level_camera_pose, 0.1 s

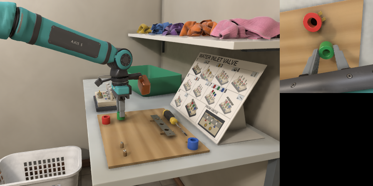R -82 333 850, 0 100 0, -33 0 94, 33. Camera 376, 0 28 96, 100 1 0
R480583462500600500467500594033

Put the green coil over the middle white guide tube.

R478573468500600500468500595000
